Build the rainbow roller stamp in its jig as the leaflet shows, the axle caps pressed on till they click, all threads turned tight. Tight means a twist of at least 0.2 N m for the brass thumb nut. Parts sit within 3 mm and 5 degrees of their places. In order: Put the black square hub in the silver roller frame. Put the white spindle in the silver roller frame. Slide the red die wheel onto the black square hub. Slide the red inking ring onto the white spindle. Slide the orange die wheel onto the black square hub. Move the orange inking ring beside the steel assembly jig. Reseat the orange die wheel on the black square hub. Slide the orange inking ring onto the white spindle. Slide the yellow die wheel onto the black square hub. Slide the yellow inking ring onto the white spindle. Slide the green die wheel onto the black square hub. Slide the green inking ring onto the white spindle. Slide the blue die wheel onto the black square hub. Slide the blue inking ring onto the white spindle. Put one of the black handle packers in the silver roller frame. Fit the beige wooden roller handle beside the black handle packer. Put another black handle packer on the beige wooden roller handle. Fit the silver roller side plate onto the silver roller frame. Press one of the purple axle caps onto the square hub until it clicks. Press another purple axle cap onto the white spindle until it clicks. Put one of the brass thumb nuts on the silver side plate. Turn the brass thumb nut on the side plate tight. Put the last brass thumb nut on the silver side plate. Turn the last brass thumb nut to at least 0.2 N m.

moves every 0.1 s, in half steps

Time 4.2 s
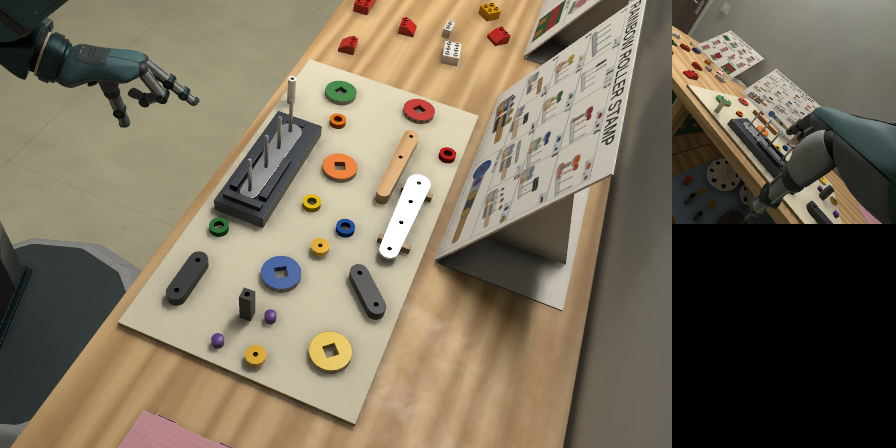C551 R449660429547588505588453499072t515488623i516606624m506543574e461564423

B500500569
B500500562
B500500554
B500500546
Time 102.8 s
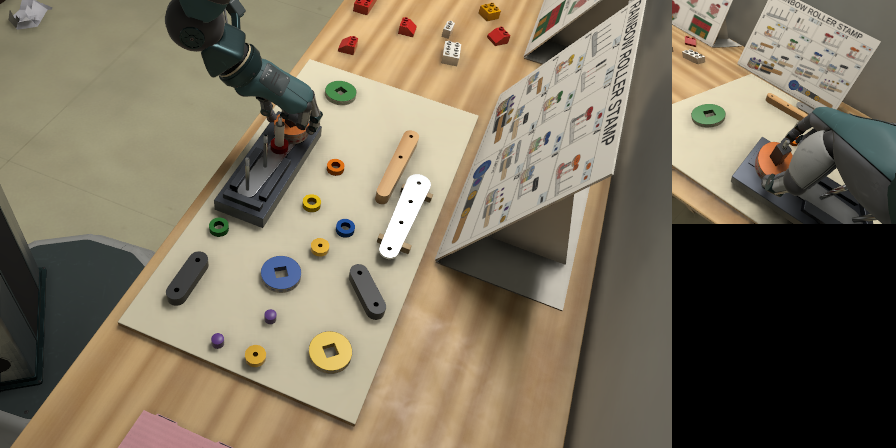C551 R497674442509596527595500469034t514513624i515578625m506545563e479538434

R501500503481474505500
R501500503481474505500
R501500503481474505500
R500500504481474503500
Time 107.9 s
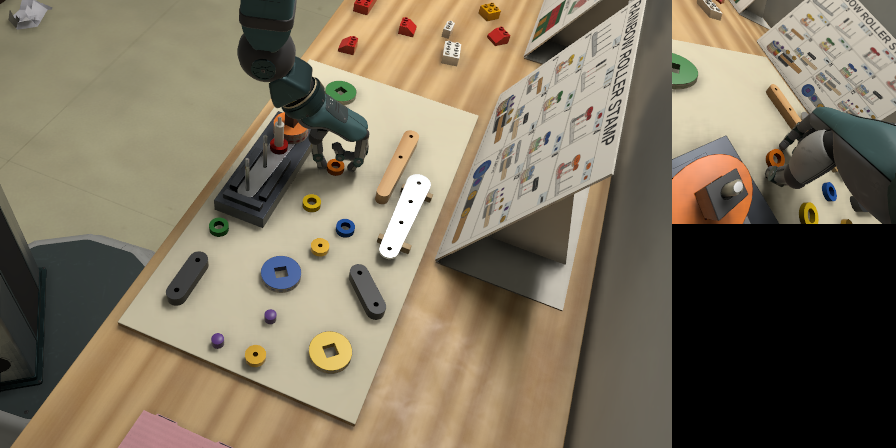C551 R516683430499600500600501496017t515525625i515570625m506543574e480543427

Rt500505500i500496500
Rt500505500i500496500
Rt500501500i500499500
Rt500504499i500496499m500500499
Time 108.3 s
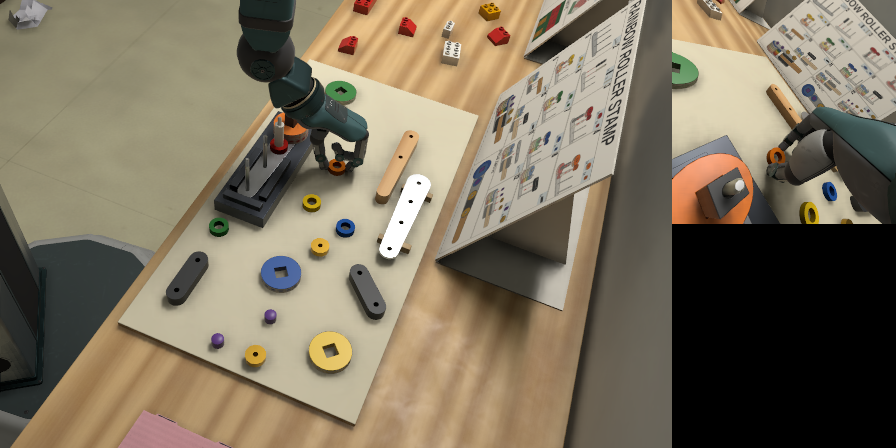C551 R516683430500600500600500496012t515528625i515568626m506543574e480543427

Rt501508497i501492498m500500497
hold
Rt500508498i501492498m500500497
Rm500500497
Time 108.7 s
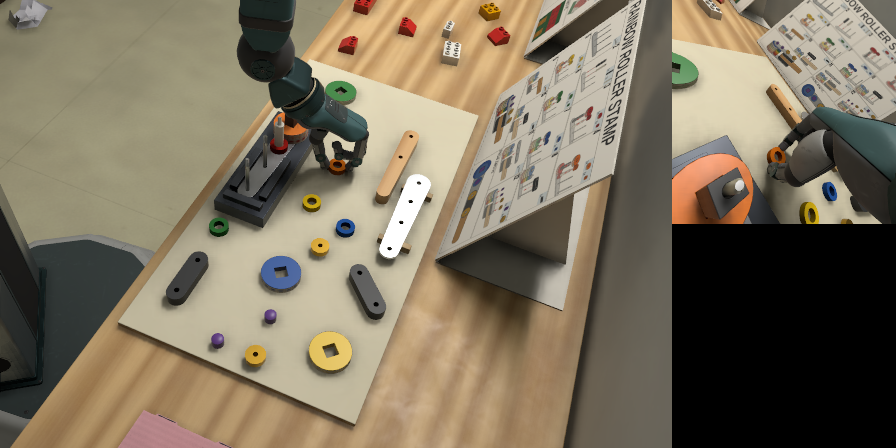C551 R516683430500600500600500496011t516530624i516567625m506543571e480543427

R500498500m500500497
R500488500m500500497
R500472500
R500448500m500500497
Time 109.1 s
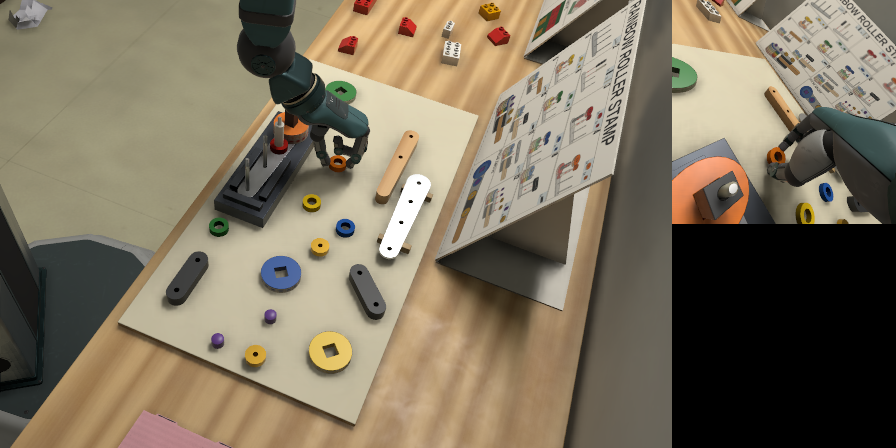C551 R516681430500600500600500496011t515529624i516567625m506543567e480540427

R497428501
R478424502m500500497
R454430503
R429440504
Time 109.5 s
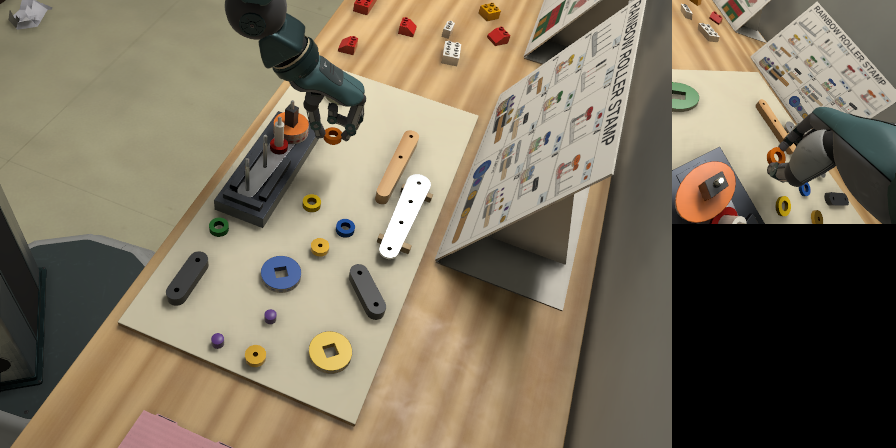C551 R511665430500600500600500496011t515529624i515567625m506543564e477524427

R414450504m500501499
R419464504
R434478504
R460500503
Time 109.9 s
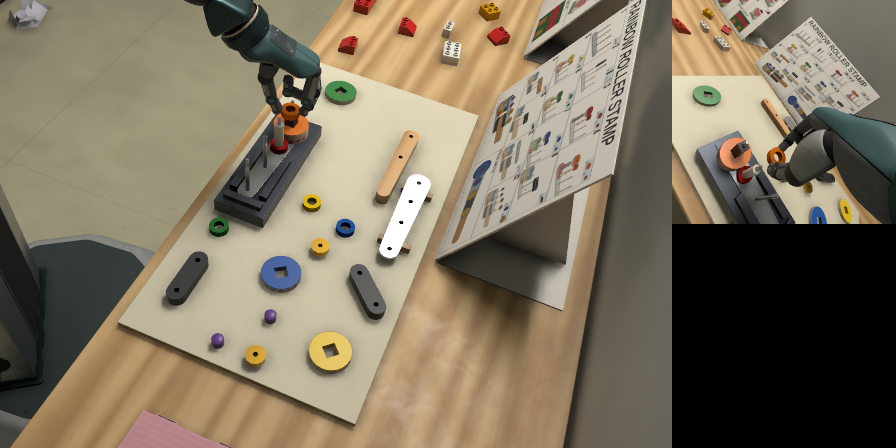C551 R494657431500600500600500496011t515529624i515567625m506544563e475516428

R482514501
R493512501
hold
hold
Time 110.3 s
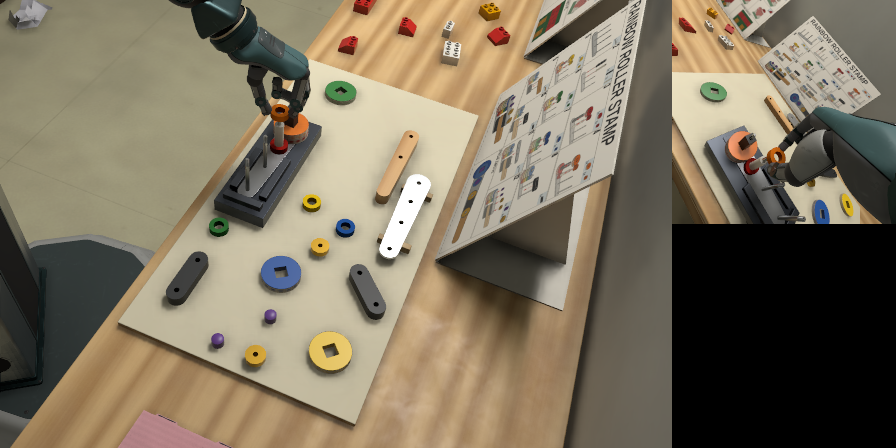C551 R492659431500600500600500496011t515529624i515567625m506544563e476518428

hold
hold
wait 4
R500502500500498500500
R501504503
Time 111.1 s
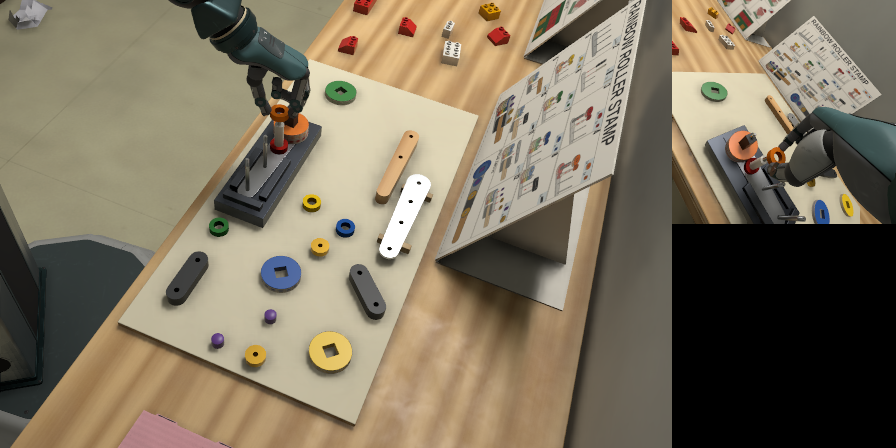C551 R492659431500600500600500497011t515529624i515567625m506544563e476519428

R500506506500498500500
R500508506500498500500
R500508506
R500508504
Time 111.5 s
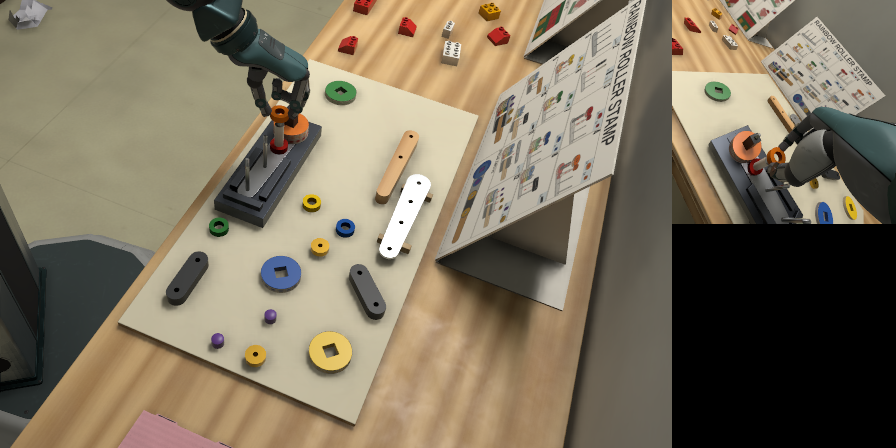C551 R492660432500600500600500498011t515529624i515567625m506544563e476520429

R499510502
R500510500
R500510500
R500510500
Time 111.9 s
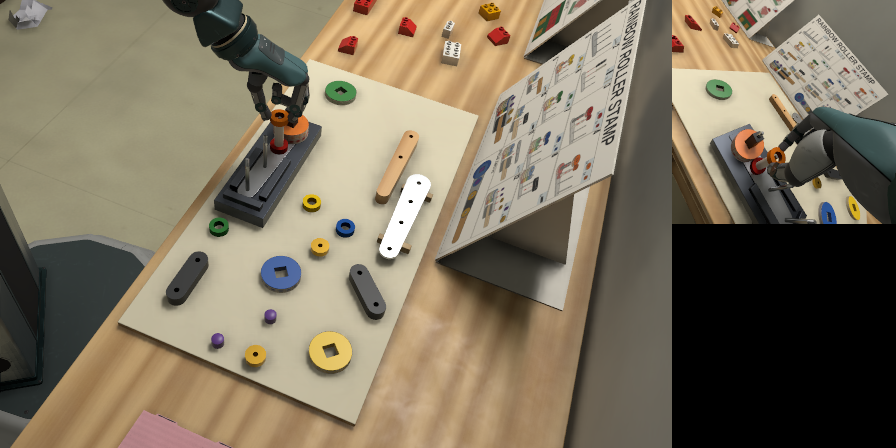C551 R492663432499600500600501498011t515529624i515567625m506544563e477522429

R500510500
R500510500
R500510500
R500508500
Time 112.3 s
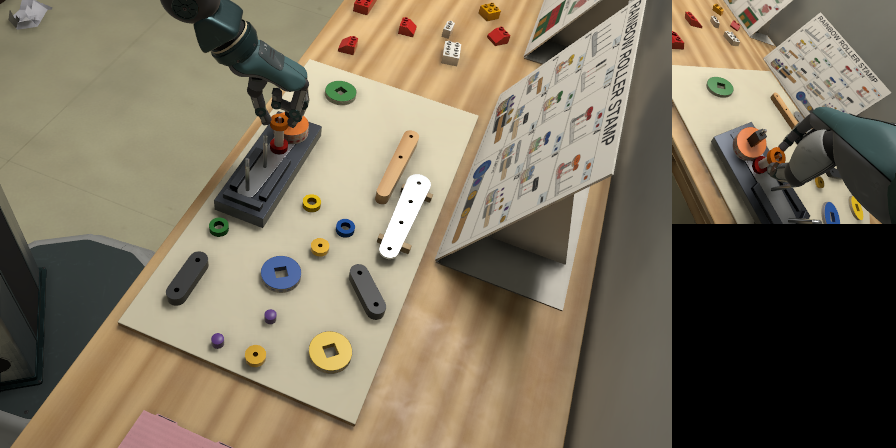C551 R492665432499600500600501498011t515529624i515567625m506544563e477525429

R500506500
hold
hold
hold
R500512500
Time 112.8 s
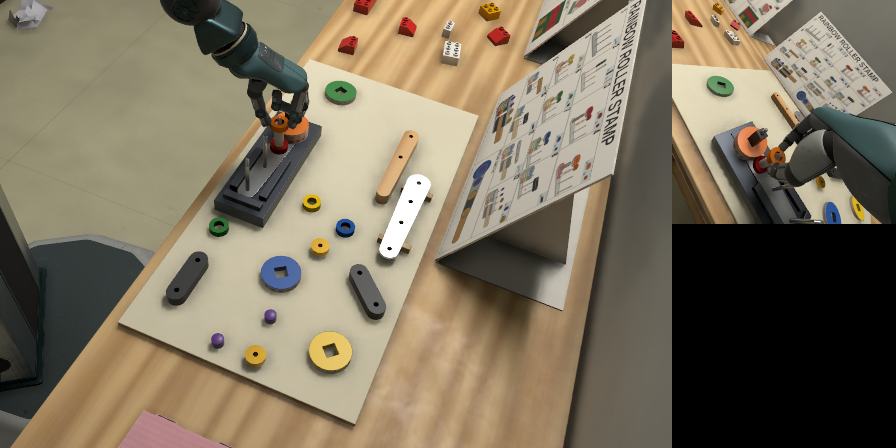C551 R492666432500600500600500498011t515529624i515567625m506544563e478526429

R500524500
R500532500
R500534500t500506499i500494499
R500528500t500502500i500498500
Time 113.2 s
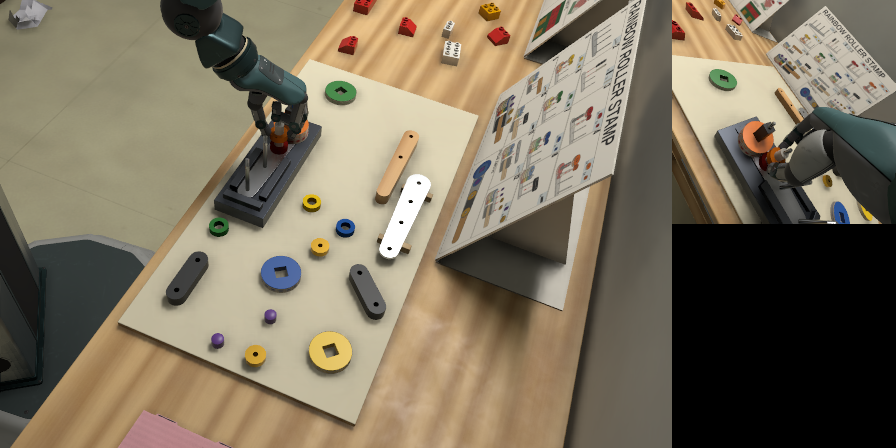C551 R492672432500600500600500498011t515529624i515567625m506544563e479532429

R500520500t500499500i500501500
R500510500t500497500i500503500
Rt500495500i500505500
Rt500492500i500506500m500499505
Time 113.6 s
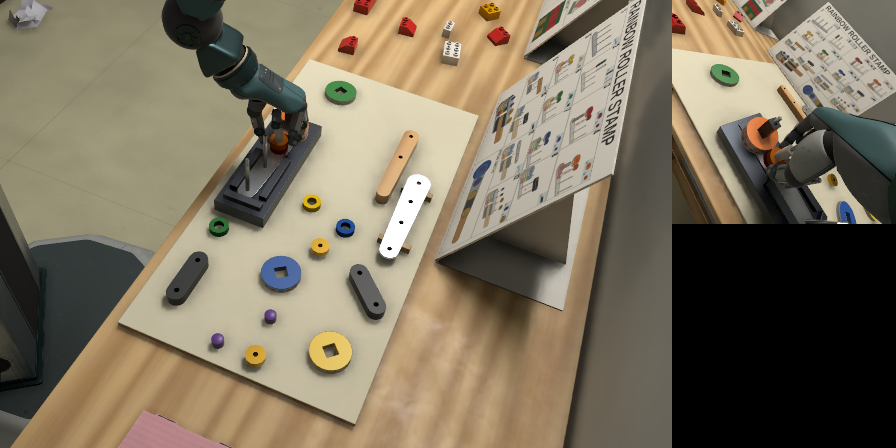C551 R492674432499600500600501498016t515526625i515571625m506544563e479535429

Rt500494500i500502500m500500506
Rm500500506
Rm500500506
Rm500499504
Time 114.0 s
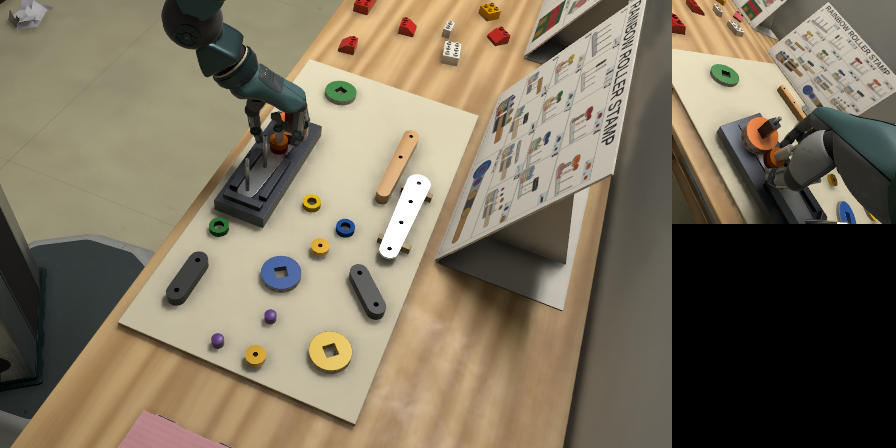C551 R492674432500600500600500498023t515521625i515573625m506544570e479535429

Rm500499504
R500500500m500500504
R500490500
R500476500m499501503
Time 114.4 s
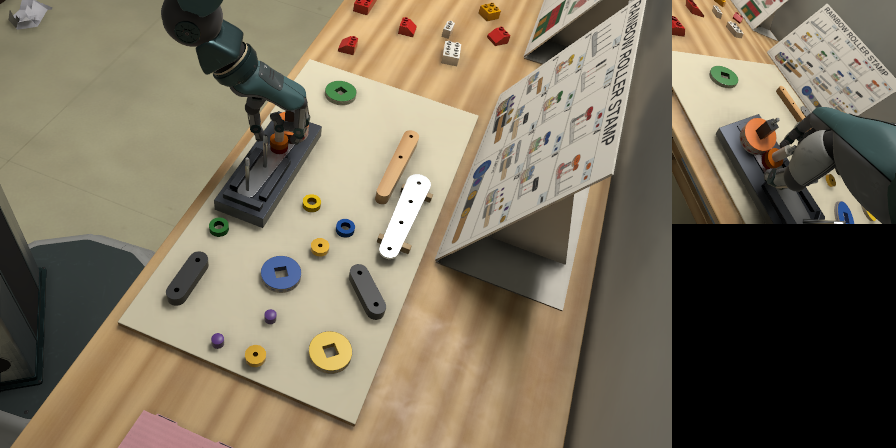C551 R492673432500600500600500498023t515520625i515573625m506543575e479534429

R500452500
R501430498m500501500
R500426494m500500499
R503436486500504500500t500494500i500506500
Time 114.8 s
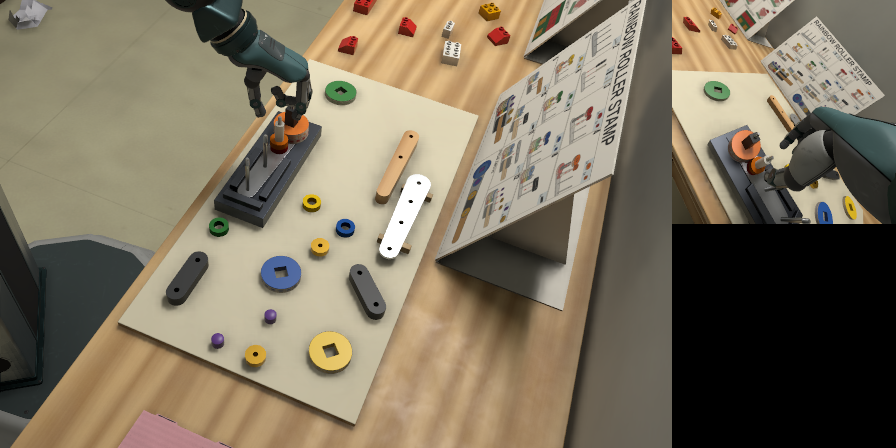C551 R492659432500600500600500498023t515520625i515573625m506543575e476520428

R511462463500510500500t500484500i500516500
R517488436500518500500i500515500
R524510415500524500500
R524522402500526500500
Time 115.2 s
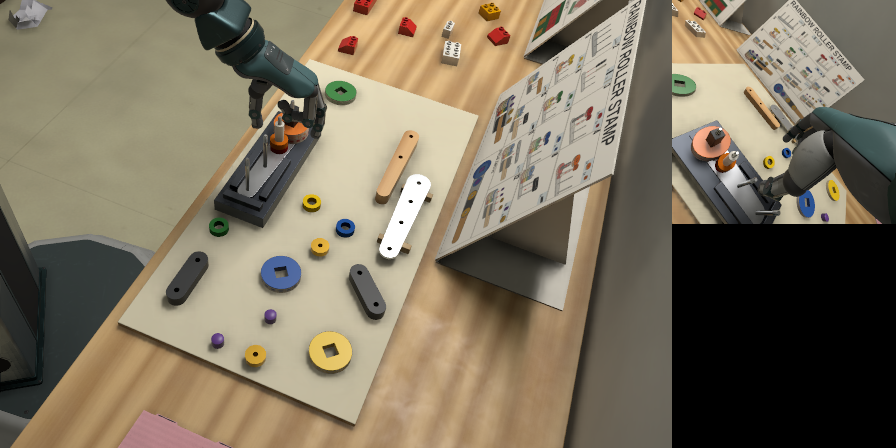C551 R496657418500600500599500484046t515505625i515589625m506543575e474516419

R524526398500526500500
R525526396498524499500
R526526394498522499500
R526524394500522500500
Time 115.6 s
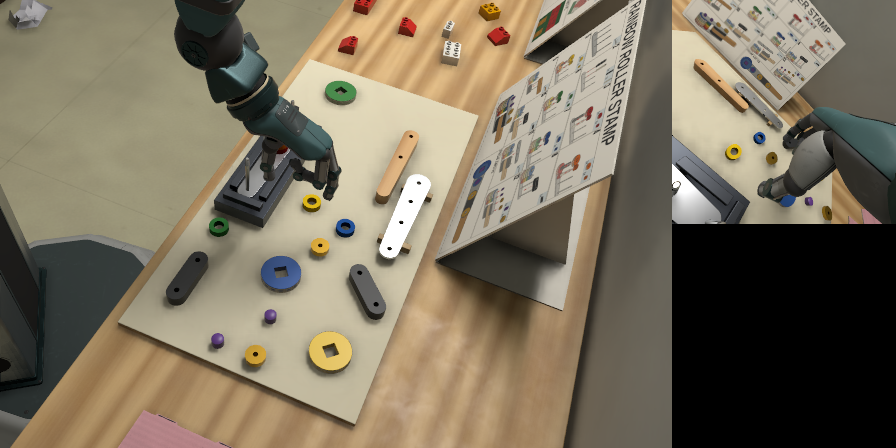C551 R502663396500600500594500466047t515504625i515589625m506543575e472521404

R525524396500522500500
R523524395498520499500
R523526395498518499500
R525526396500518500500
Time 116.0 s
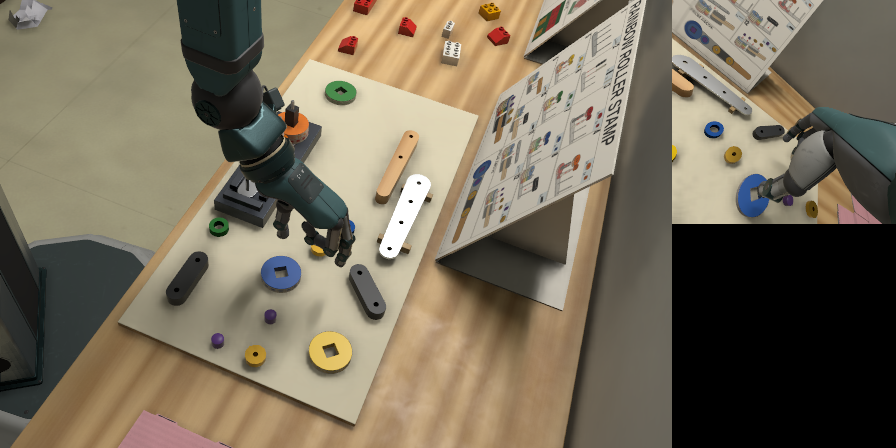C551 R507669374500600500588500453047t515504625i515589625m506543575e469528392

R525524396500516500500
R522524397498516499500
R519522404498514499500
R518520417498512499500
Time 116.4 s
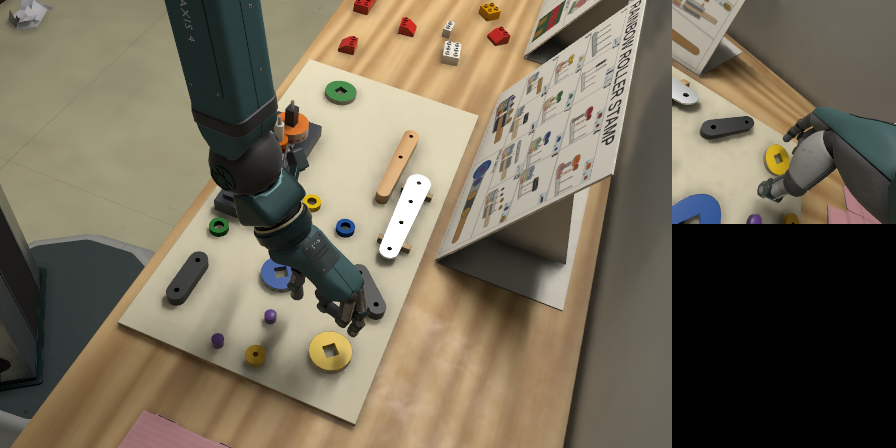C551 R512674354499600500582501443047t515504625i515589625m506543575e465536383

R514514439498508499500
R507508462
R501504481498502499500
hold
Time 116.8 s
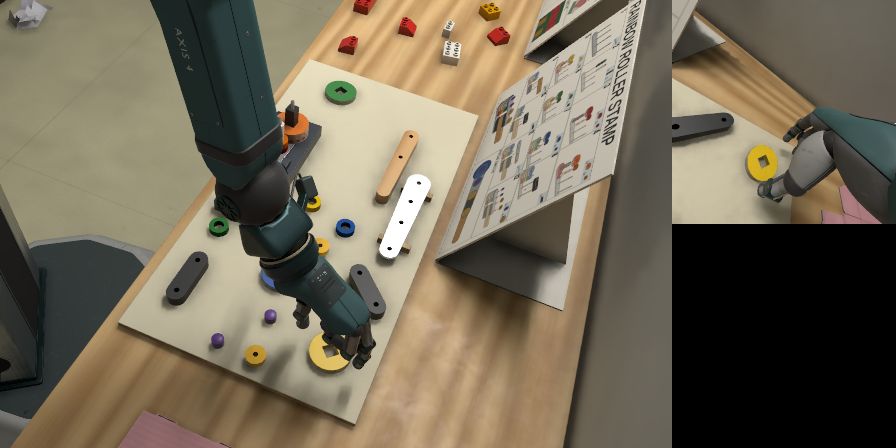C551 R514676346500600500581500441047t515504625i515589625m506543575e463541380

hold
R500498500500500500500
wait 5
R499500502
hold
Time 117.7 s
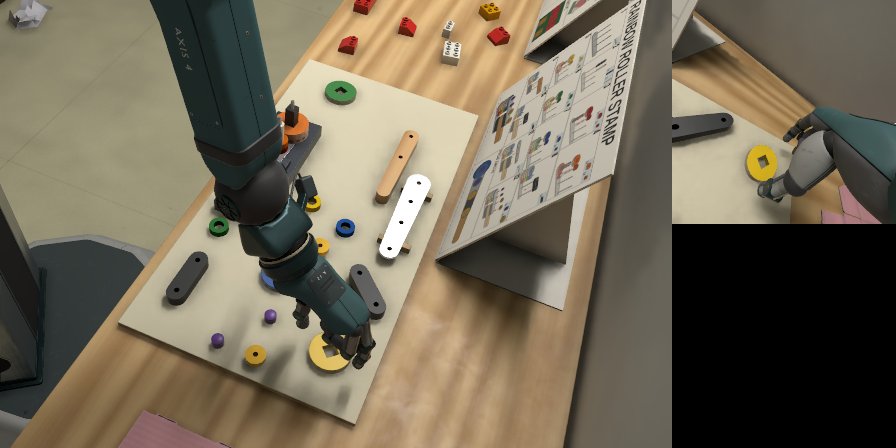C551 R514675347500600500581500441047t515504625i515589625m506543575e463541380

hold
hold
R501508503
R500516504
R502526505
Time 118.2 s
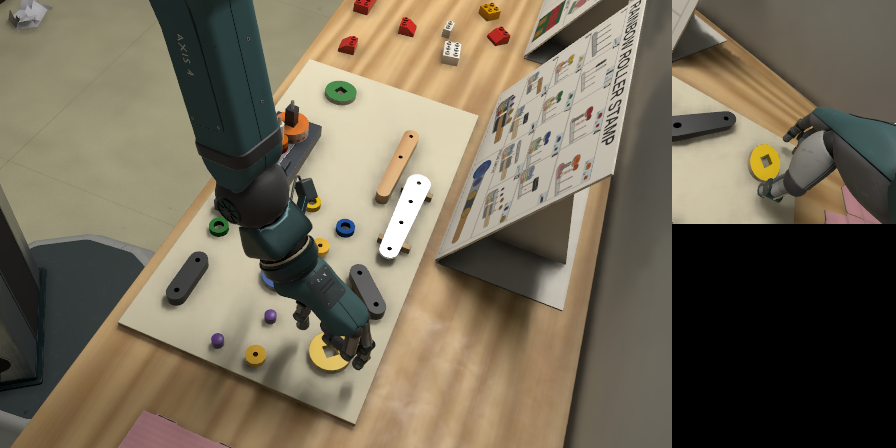C551 R514678347500600500581500441047t515504625i515589625m506543575e463542380

R504534506500498500500t500504500i500495500
R504530506
R500522504t500504500i500495500
R499512502t500504500i500495500
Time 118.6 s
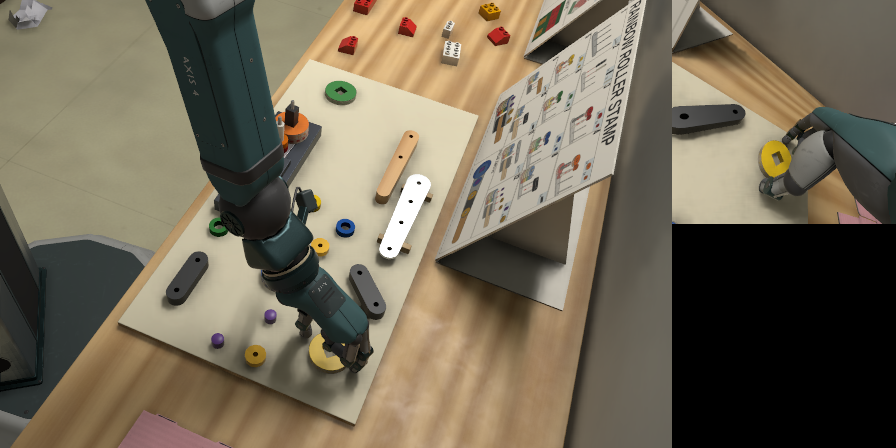C551 R514683348500600500581500442040t515508625i515584625m506543575e463548380

Ri500495500
Rt500503500i500495500
Rt500503500i500495500
Rt500504500i500495500
Rt500501500i500498500
Rt501504500i501495500m500500499
Rt501508499i501491499m501500497
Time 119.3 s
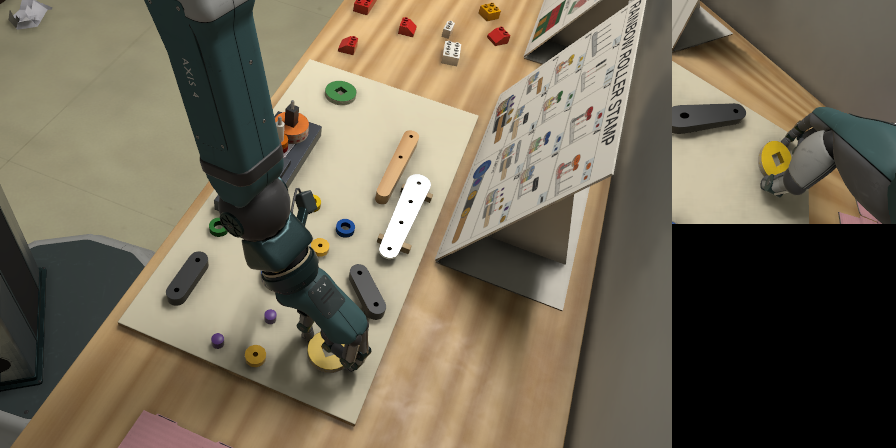C551 R515684348500600500581500442035t515511625i515579626m506543574e463549380

Rt501510499i501490499
Rt500512499i501488498m500500497
R500498500m500500497
R500488500m500500497
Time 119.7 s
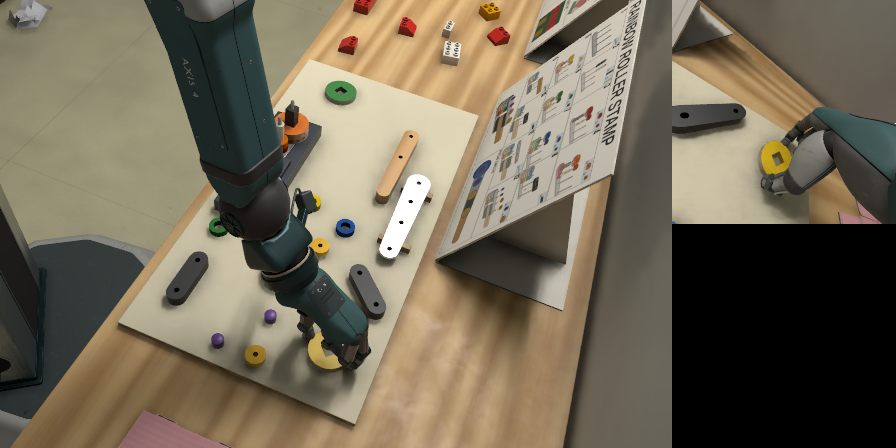C551 R515684348500600500581500442033t515512624i515578625m506543571e463549380

R500474500m500500497
R500460506
R497450518500498500500m500500497
R493456545499492502500
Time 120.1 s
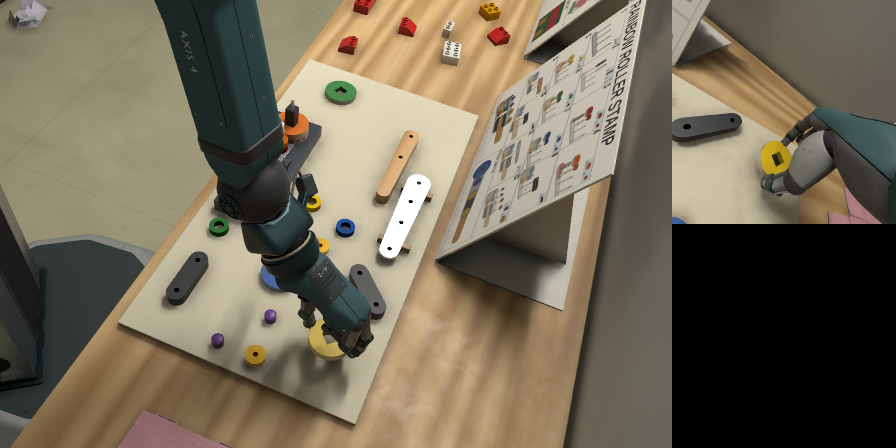C551 R514676350500600500582500442033t515512624i515577625m506543567e464540381

R487468570499488502500m500500497
R483476590500486500500
R481480600500484500500
R481482605501482503500m500501499
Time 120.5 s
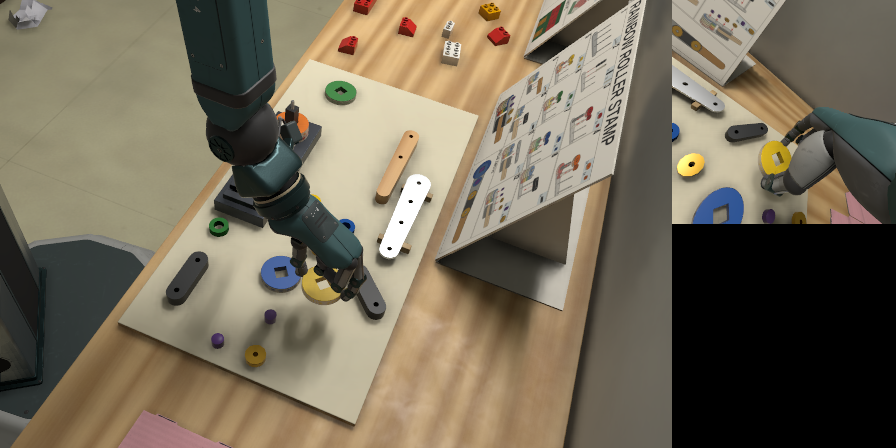C551 R511670367500600499587499451033t515512624i515577625m506543564e467531388

R483482605501480503500
R483480605500480500500
R483480605500480500500
R483480605500478500500
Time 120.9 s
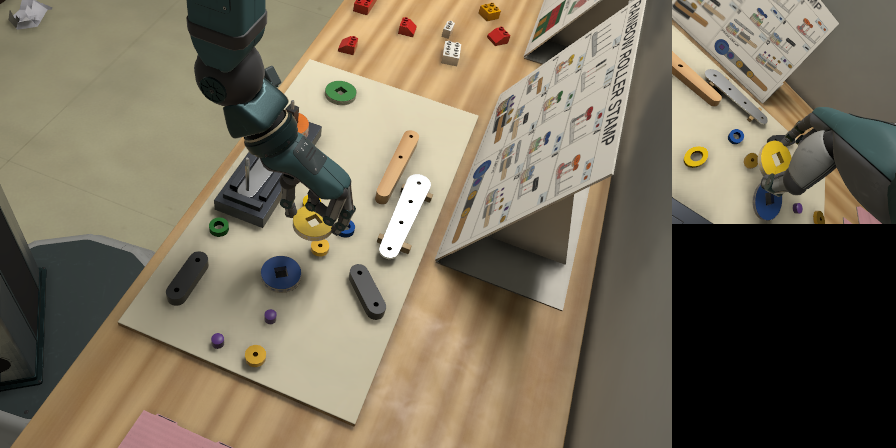C551 R507665389500600499593500464034t515512624i515577625m506544563e471525399

R483482605499476502500
R483482605499476502500
R481482607500476500500
R481480607500474500500
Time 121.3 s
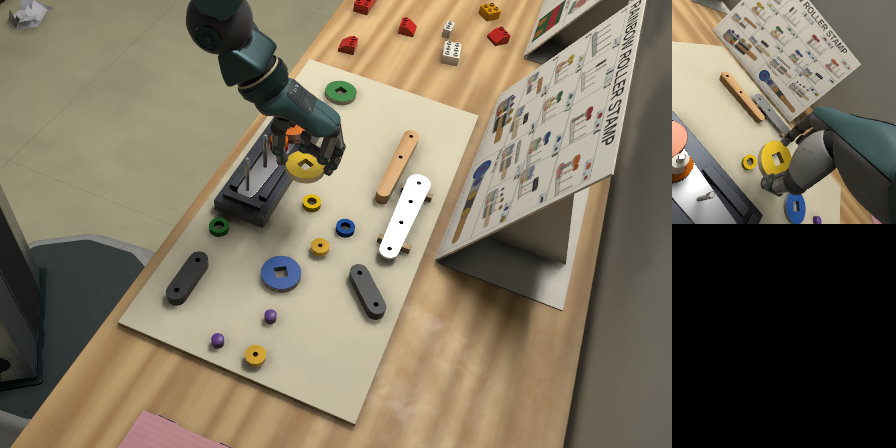C551 R503661411500600498598500482034t515512624i515577625m506544563e474520413

R483480607500474500500
R483482605500472500500
R482484603500472500500
R483488590502476501500
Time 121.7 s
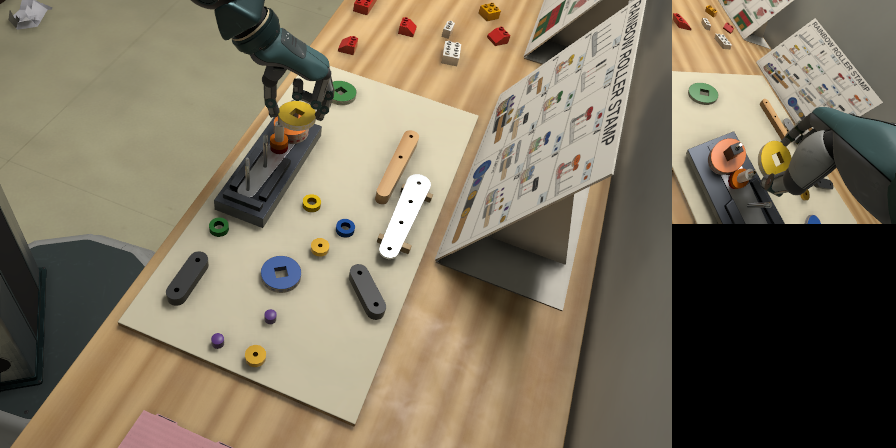C551 R499657432500600497600500502034t515512624i515577625m506544563e475517429

R488494573502482501500
R492506546502488501500
R497516523
R499514508
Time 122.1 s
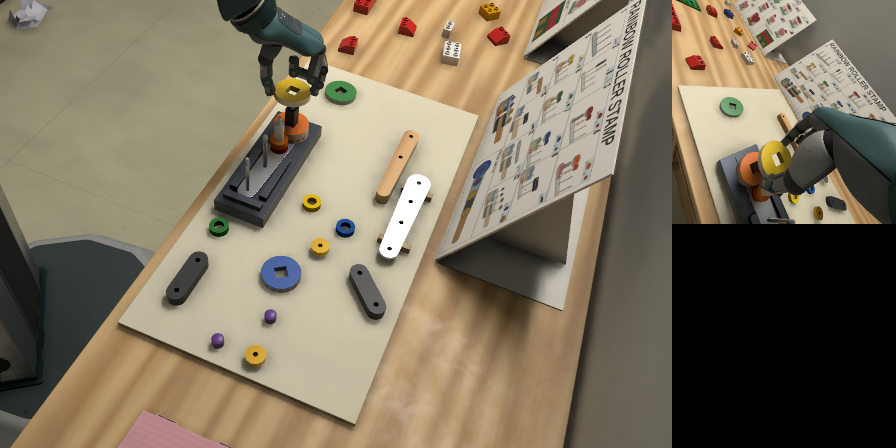C551 R497658442500600498599500511034t515512624i515577625m506544563e475517437

hold
R499500502
hold
hold
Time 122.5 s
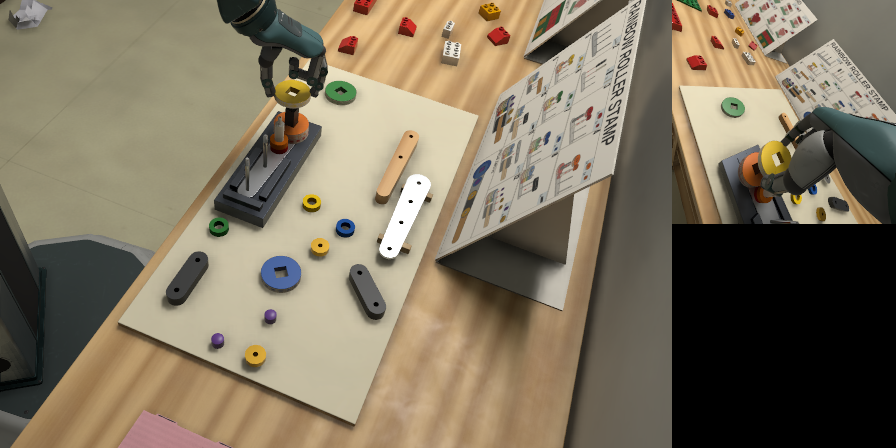C551 R497659443500600498599500511034t515512624i515577625m506544563e475518437

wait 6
R501500498
hold
hold
hold
R500502500
R500506500498498499500
R500508500
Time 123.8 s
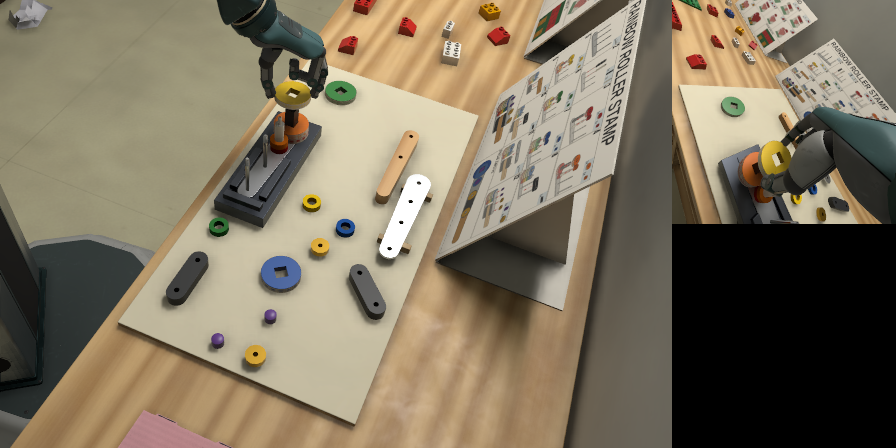C551 R497659443500600497599500512034t515512624i515577625m506544563e475519437

R500510500
R500510500
R500510500498498499500
R500512500
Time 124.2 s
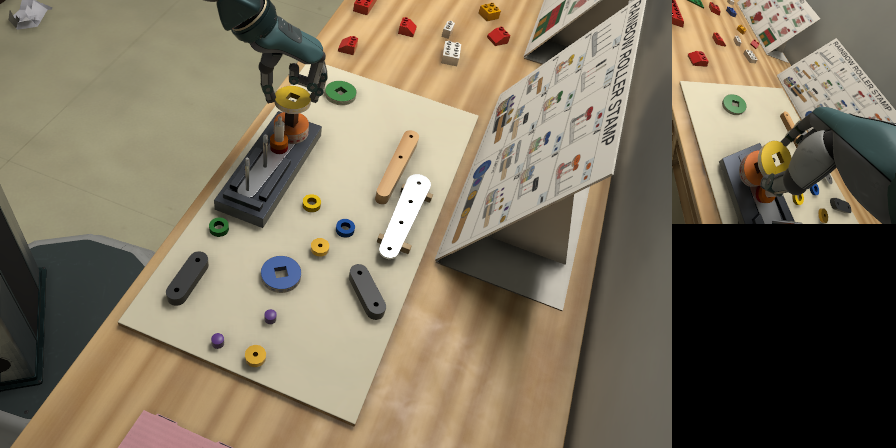C551 R497662442501600497599500513034t515512624i515577625m506544563e476521437

R500512500
R500510500
R500510500
R500510500
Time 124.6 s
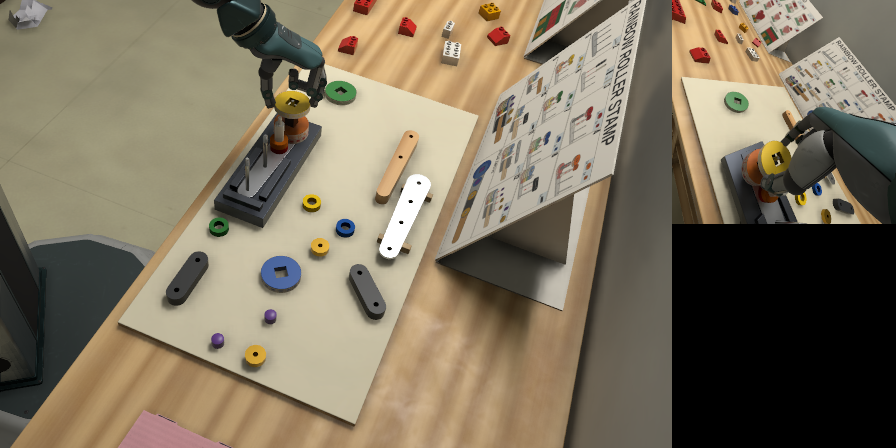C551 R497664442501600496599500513034t515512624i515577625m506544563e477524437

R500510500
R500506500
hold
hold
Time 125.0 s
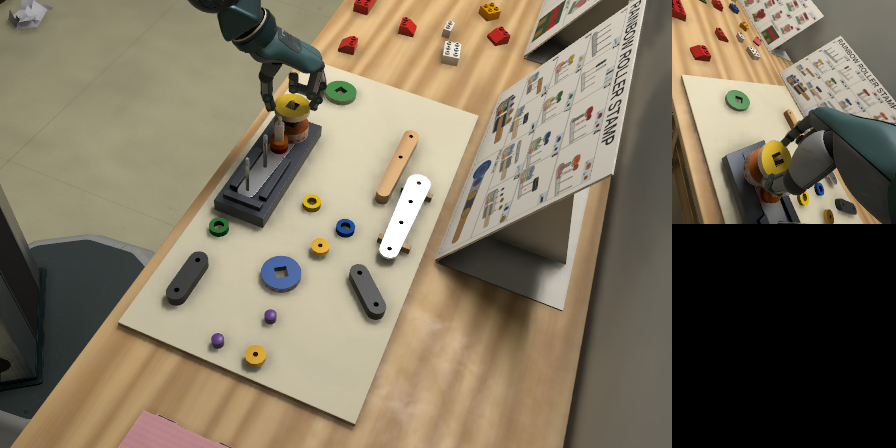C551 R497666443501600496599500513034t515512624i515577625m506544563e477525437

R500508500
R500516500
R500522500
R500524500499498502500t501509499i500492499
